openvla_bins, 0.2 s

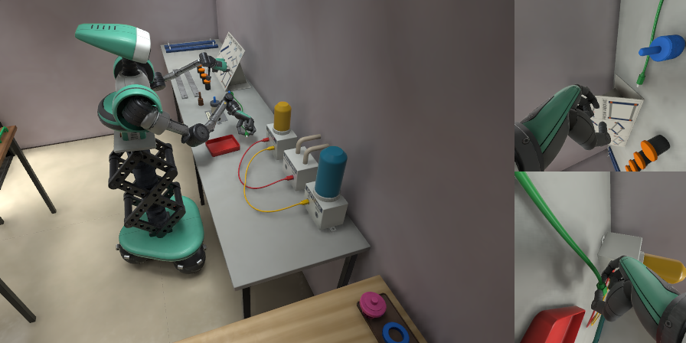R -56 -190 1723, 2 98 -22, 99 1 11, 6, tips 18 32 107, 19 60 108, 7 44 64, -10 41 58, -21 41 52. L -238 -643 2073, -19 -3 98, -98 6 -19, 17, tips 17 -25 107, 17 -70 108, 7 -44 74, -10 -40 66, -21 -39 59. Base. Camera 1015, 0 -76 -64

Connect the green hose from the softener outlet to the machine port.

122 111 111 128 128 128 0 128 129 128 128 128 128 128 128 127 128 128 128 128 128 128 128 128 128 128 128 128 46 128 128 128 128 128 128 128 128 128 128 128 128 128 128 128 128 128 128
